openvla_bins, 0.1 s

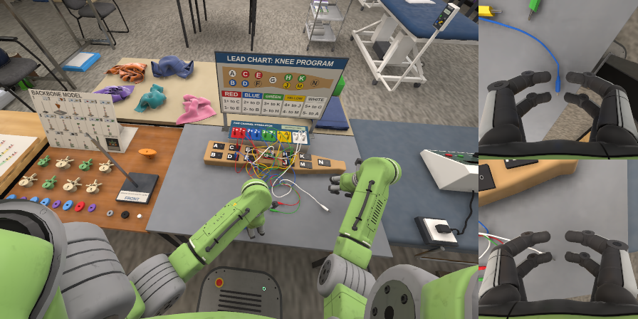R 411 123 767, 8 35 93, 96 23 -17, 19, tips 18 -18 131, 18 17 131, -18 18 131, -18 -18 131. L 47 247 738, 0 58 82, 30 78 -55, 20, tips 19 18 130, 18 -18 130, -18 -18 131, -18 17 131. Base. Camera 1543, 0 -58 -82

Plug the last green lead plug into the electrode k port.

124 126 124 128 124 120 39 128 128 128 128 128 128 128 128 128 128 128 128 121 121 125 128 128 128 39 128 128 128 128 128 128 128 128 128 128 128 128 128 128 128
